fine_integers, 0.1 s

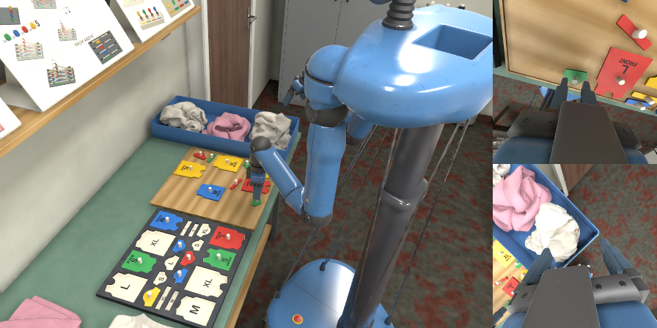R 517 -308 227, 41 -9 -91, -21 -98 0, 94. L 352 139 57, 0 0 -100, 51 -86 0, 28. Base. Camera -355 1058 1105, 51 -60 -62, -75 -66 2
51714,-30827,22721,30084,-3156,6671,9400,35177,13929,5703,-30293,-8254,-71,2804,0,0,0

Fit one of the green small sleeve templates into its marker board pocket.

51715,-30825,22724,30084,-3155,6672,9400,35194,13877,4927,-30293,-8258,-70,2804,5,-2,0
